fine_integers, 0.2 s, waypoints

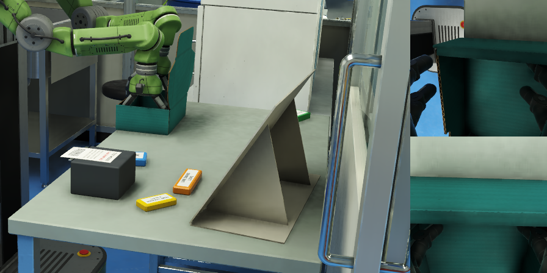R 411 -84 817, 0 0 -100, -100 -8 0, 89, tips 19 -53 147, 18 52 147, -18 54 147, -18 -52 147. L 371 81 857, -22 8 -97, 98 2 -22, 100, tips 23 58 147, 18 -58 146, -18 -59 146, -18 59 146. Base. Camera 932 -1878 1342, -18 94 -29, 98 20 6
41095,-8361,81735,-23039,21319,18,8937,1876,-5340,14655,1842,5197,14662,-1842,5371,14669,-1842,-5165,14678,37099,8057,85720,-20534,-20838,1417,9982,2269,5817,14707,1842,-5765,14649,-1842,-5864,14641,-1842,5861,14627,0,0,0

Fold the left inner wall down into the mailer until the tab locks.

40597,-8732,79843,-23083,21231,-11,9528,1875,-5349,14651,1842,5797,14762,-1842,5278,14720,-1842,-5865,14678,37903,8230,87368,-19793,-19956,2894,10195,2256,5970,14691,1842,-5795,14645,-1842,-5892,14665,-1842,5915,14626,-7,-11,3
